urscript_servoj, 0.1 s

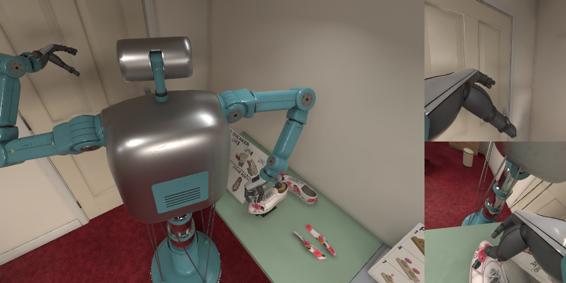R joints 6 93 -120 123 87 26 -68, -107 -338 152, -27 -6 -96, 48 86 -19, 13, tips 15 27 124, 15 66 125, 7 44 74. L joints 38 65 16 123 95 -68 50, 397 275 689, 28 -76 -59, -91 -2 -41, 96, tips 15 12 123, 21 -106 124, 4 -106 125. Torso joints 477. Base. Camera -606 71 1038, 71 -27 -65, -34 -94 2
servoj([0.1117, 1.6170, -2.1028, 2.1505, 1.5193, 0.4481, -1.1913]) # right
rq_move(222) # right
set_thumb([0.015, 0.027, 0.124]) # right
set_index([0.015, 0.066, 0.125]) # right
set_middle([0.007, 0.044, 0.074]) # right
servoj([0.6564, 1.1404, 0.2725, 2.1477, 1.6655, -1.1954, 0.8773]) # left
rq_move(0) # left
set_thumb([0.015, 0.012, 0.123]) # left
set_index([0.021, -0.106, 0.124]) # left
set_middle([0.004, -0.106, 0.125]) # left
set_torso([0.477])
set_base([0.000, 0.000, 0.0000])

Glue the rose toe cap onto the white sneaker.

servoj([0.1074, 1.6055, -2.1060, 2.1319, 1.4822, 0.4690, -1.1600]) # right
set_middle([0.007, 0.044, 0.073]) # right
